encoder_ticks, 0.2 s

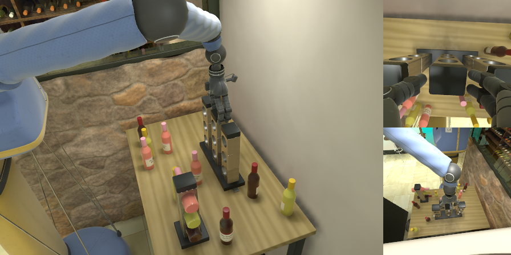R joints 107 25 -123 93 -64 12 -112, 834 -134 302, 2 0 -100, -2 -100 0, 78, tips 0 -51 176, 15 50 178, -15 50 177. Torso joints 919. Base. Camera 464 -1070 1010, 20 77 -61, 95 -31 -8
3261,2330,654,3105,1325,2189,778,78,0,-51,176,15,50,178,-15,50,177,919,0,0,2048

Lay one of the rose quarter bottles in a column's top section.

3267,2331,656,3106,1321,2194,778,82,0,-53,176,15,52,178,-15,52,177,919,0,0,2048
